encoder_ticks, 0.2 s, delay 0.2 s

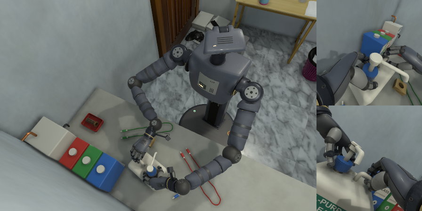R joints 64 34 -82 103 -12 -62 87, 666 -75 965, 68 7 -73, 73 8 68, 8, tips 15 34 124, 20 58 125, 3 56 125, -12 56 121, -28 56 109. L joints 57 17 -38 58 -92 64 -172, 665 21 959, -33 -69 -64, -90 43 0, 67, tips 15 -7 125, 24 -89 126, 7 -89 126, -10 -41 60, -22 -40 54. Torso joints 681. Base. Camera 751 312 2147, -31 -39 -87, -63 77 -11
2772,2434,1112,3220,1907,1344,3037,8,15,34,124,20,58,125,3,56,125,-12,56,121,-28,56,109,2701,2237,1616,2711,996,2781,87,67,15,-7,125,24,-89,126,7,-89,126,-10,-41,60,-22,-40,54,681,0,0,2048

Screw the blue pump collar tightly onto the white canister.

2773,2436,1114,3224,1907,1343,3036,0,15,65,110,20,44,119,4,49,121,-12,53,120,-28,56,109,2700,2238,1615,2715,996,2780,89,64,15,-8,125,24,-86,126,7,-86,126,-10,-41,65,-21,-40,58,681,0,0,2048
